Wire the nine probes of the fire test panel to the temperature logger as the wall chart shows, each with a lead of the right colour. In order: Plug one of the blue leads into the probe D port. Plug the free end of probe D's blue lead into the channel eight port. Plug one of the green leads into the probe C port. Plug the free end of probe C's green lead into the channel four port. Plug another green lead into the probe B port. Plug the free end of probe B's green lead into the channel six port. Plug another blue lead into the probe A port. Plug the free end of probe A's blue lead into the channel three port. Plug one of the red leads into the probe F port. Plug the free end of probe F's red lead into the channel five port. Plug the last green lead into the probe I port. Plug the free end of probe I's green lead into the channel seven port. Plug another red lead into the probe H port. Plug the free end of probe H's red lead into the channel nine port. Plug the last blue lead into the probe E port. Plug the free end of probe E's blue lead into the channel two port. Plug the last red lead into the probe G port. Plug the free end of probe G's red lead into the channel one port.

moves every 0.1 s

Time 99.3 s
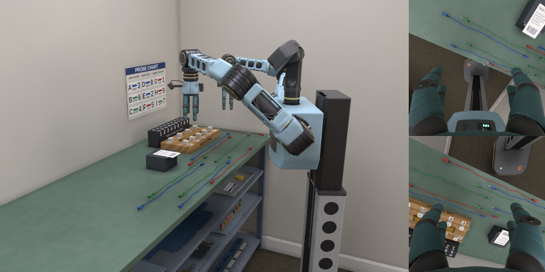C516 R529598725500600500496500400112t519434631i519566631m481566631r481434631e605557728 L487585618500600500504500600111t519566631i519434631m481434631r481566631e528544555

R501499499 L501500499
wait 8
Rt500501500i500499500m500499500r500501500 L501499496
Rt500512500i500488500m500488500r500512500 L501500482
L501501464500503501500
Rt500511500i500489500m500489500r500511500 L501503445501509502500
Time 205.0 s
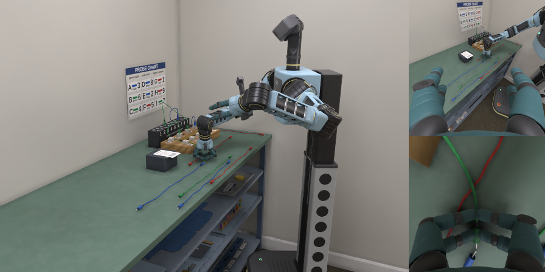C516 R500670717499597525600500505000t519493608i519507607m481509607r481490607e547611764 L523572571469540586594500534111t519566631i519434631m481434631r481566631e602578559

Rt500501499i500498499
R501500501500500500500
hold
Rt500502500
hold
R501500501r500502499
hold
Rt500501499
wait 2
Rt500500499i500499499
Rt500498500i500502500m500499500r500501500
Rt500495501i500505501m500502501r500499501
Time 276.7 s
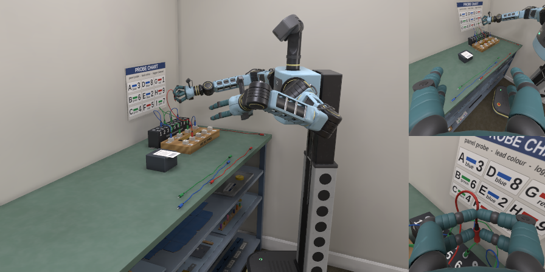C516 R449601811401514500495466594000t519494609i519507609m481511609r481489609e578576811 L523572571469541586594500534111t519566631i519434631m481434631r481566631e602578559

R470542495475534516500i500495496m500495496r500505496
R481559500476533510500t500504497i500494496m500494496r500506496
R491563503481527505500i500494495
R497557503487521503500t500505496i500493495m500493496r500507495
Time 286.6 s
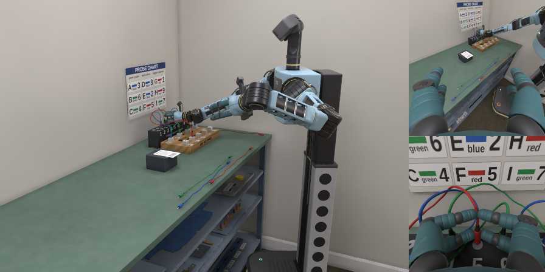C516 R440635812410512543543501590000t519494609i519508608m481512608r481490608e559598793 L523572571469540586594500534111t519566631i519434631m481434631r481566631e602578559

Ri500484487
hold
R502499500501500502500
R503499500503500506500
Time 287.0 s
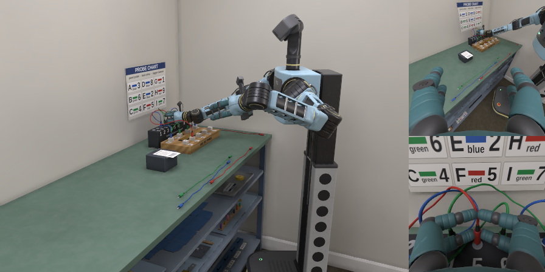C516 R440635812410511543543501590000t519494609i519508608m481512608r481490608e559598793 L523572571469541586594500534111t519566631i519434631m481434631r481566631e602578559

R503500499504500507500
R503502500
R502505500
R502507500
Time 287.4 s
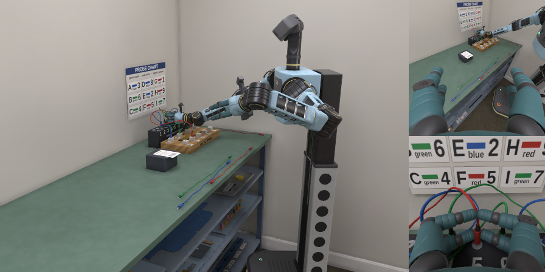C516 R440635812410505543543500590000t519494609i519508608m481512608r481490608e559600792 L523572571469540586594500534111t519566631i519434631m481434631r481566631e602578559

R501509500
R501510501
R500511501
hold
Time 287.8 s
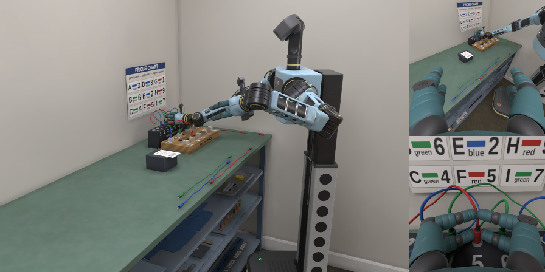C516 R440636811410505543543500590000t519494609i519508608m481512608r481490608e559601791 L523572571469540586594500534111t519566631i519434631m481434631r481566631e602577559

R500507501
R501502501
R501500501
R501498501
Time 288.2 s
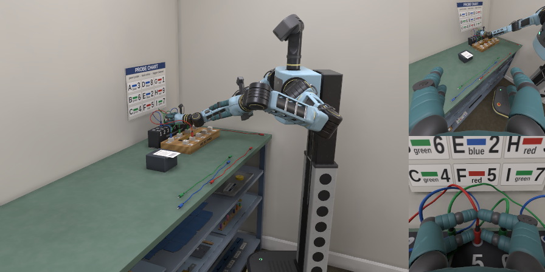C516 R440636811410505543543500590000t519494609i519508608m481512608r481490607e559601791 L523572571469540586594500534111t519566631i519434631m481434631r481566631e602578559

hold
R501498501
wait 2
Rt500509492i500486488m500486489r500513490
Rt500501497i500495495m500494495r500505496
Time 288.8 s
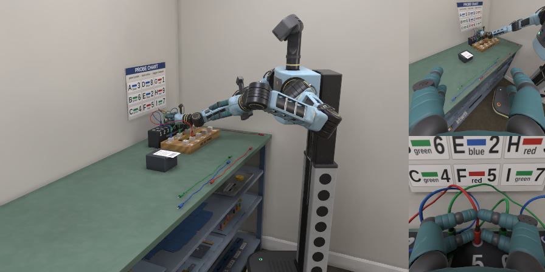C516 R440636811410505543543500590000t519494609i519508608m481512608r481490608e559601791 L523572571469541586594500534111t519566631i519434631m481434631r481566631e602578559

Rt500491500i500506500m500503500r500495501
Rt500488501i500510501m500507501r500492502
Rt500488501i500512501m500507501r500491501
Ri500508501m500507501r500492501
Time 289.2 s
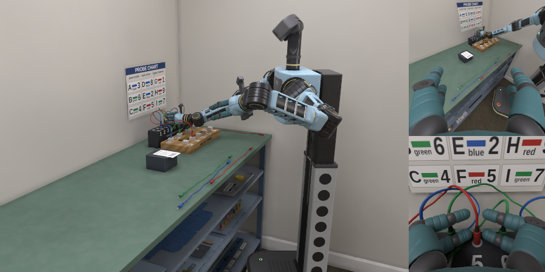C516 R440636812410505543543500590019t519482609i519517609m481517608r481484608e559601792 L523572571469540586594500534111t519566631i519434631m481434631r481566631e602578559

Rt500498500i500503500r500493501
Rm500504501
R503499499
R508497497t500501500r500497502
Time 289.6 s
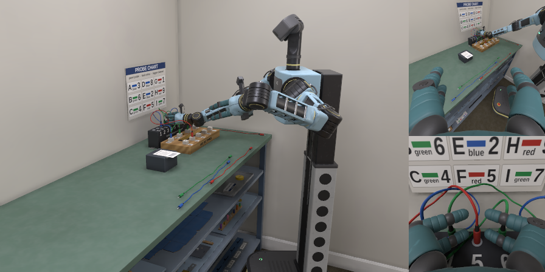C516 R441635811410505543543500590022t519481609i519519609m481520609r481479609e560601792 L523572571469540586594500534111t519566631i519434631m481434631r481566631e602578559

R515494494m500502501e511493513
R520490491m500499500r500502500
R525485489m500498500r500503499
R529479487
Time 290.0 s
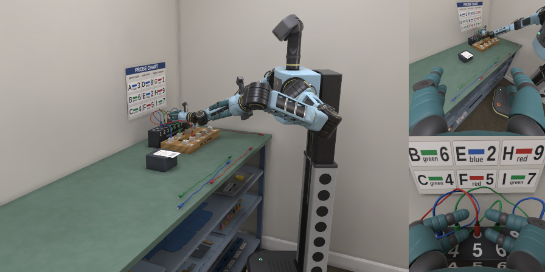C516 R447632808410505543543500590021t519482609i519519609m481520609r481480609e564598797 L523572571469540586594500534111t519566631i519434631m481434631r481566631e602578559

R527471486500496500500m500498500
R521463485499488499500r500501500
R515461481499478496500r500501500
R512464475498469492500
